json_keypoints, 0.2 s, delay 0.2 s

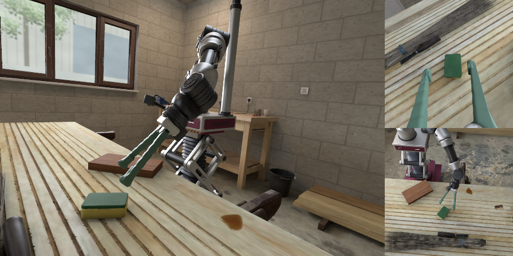R 655 415 854, 61 -24 -76, -38 -93 -1, 96. Camera 872 853 1037, -69 -71 -14, -72 68 9
{"arm": {"points": [582.4, 444.4, 944.5, 677.2, 469.0, 854.2, 633.2, 361.7, 853.2]}}

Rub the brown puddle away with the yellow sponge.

{"arm": {"points": [585.1, 445.4, 939.5, 680.4, 467.1, 848.9, 633.4, 361.1, 848.4]}}
